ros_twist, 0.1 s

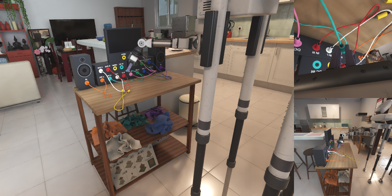R 863 93 925, 35 40 -85, -77 64 -1, 12. Base. Camera -242 671 1209, 77 -51 -39, -57 -82 -5

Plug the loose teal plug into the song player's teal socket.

twist: {linear: {x: 0.073, y: -0.018, z: 0.023}, angular: {x: 0.00, y: -0.04, z: -0.73}}
gripper: {position: 0.000}
cmd_vel: {linear: {x: 0.000, y: 0.000}, angular: {z: 0.00}}
